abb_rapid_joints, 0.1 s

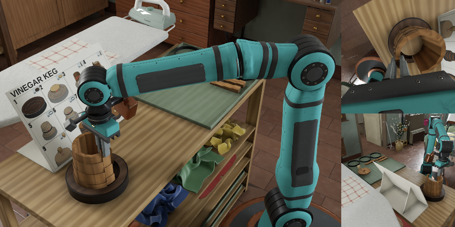R joints -43 1 98 0 81 138, 506 416 165, 0 0 -100, 100 -8 0, 10. Camera -172 965 938, 49 -63 -60, -79 -62 0
MoveAbsJ [-43.1,1.2,97.9,-0.1,80.8,137.7], vmax, fine, tool0;
g_MoveTo 10.2;

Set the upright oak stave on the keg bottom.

MoveAbsJ [-43.2,1.3,98.6,-0.1,80.0,137.7], vmax, fine, tool0;
g_MoveTo 0.0;
